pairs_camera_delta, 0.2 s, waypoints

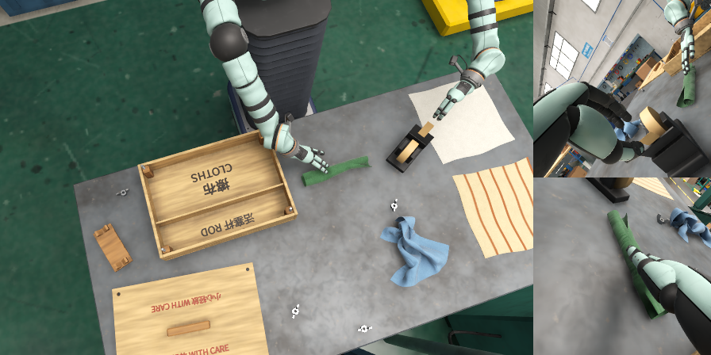R 118 -69 1303, 0 4 100, 86 51 -2, 25, tips 47 87 63, 22 121 81, 4 129 85. L 524 -195 1226, -36 67 65, 51 -44 74, 28, tips 12 -17 104, 18 -57 105, 4 -58 105. Base. Camera 2091, 1 -31 -95

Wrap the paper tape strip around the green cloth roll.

R: position x=-1 y=+0 z=+1 rotation rx=+0.2 ry=-0.2 rz=+0.0 grip=-1 thumb thumb_x=+0 thumb_y=+0 thumb_z=+0 index index_x=+0 index_y=+0 index_z=+0 middle middle_x=+0 middle_y=-2 middle_z=+3 | L: position x=-1 y=+3 z=+2 grip=-5 thumb thumb_x=+0 thumb_y=-2 thumb_z=+0 index index_x=+0 index_y=-1 index_z=+0 middle middle_x=+0 middle_y=+1 middle_z=+0 | base forward=+0 left=+0 turn_left=+0.0
